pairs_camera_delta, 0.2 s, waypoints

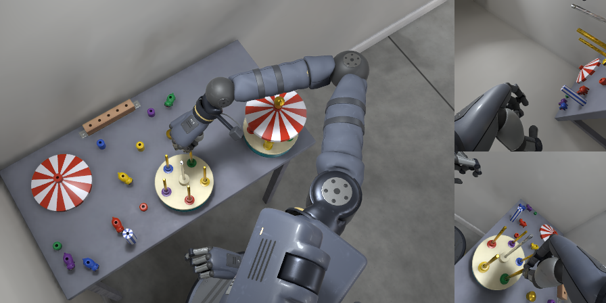R -103 -9 1329, -4 35 94, -84 50 -22, 0, tips 14 40 124, 18 50 125, 7 44 70, -10 41 62, -22 40 56. L -88 290 1262, -81 34 48, 59 50 64, 25, tips 16 -19 107, 17 -75 107, 6 -43 74, -10 -40 66, -21 -39 59. Base. Camera 2216, 4 -35 -94

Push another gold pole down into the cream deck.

R: position x=+1 y=-3 z=+7 thumb thumb_x=+1 thumb_y=+7 thumb_z=-2 index index_x=+0 index_y=-4 index_z=-2 middle middle_x=-1 middle_y=+0 middle_z=-1 ring ring_x=+0 ring_y=+0 ring_z=-1 little little_x=+0 little_y=+0 little_z=-1 | L: position x=+0 y=+0 z=+0 grip=-1 thumb thumb_x=+0 thumb_y=-1 thumb_z=+0 index index_x=+0 index_y=+0 index_z=+0 middle middle_x=+0 middle_y=+0 middle_z=-1 ring ring_x=+0 ring_y=+0 ring_z=+0 little little_x=+0 little_y=+0 little_z=+0 | base forward=+0 left=+0 turn_left=+0.0
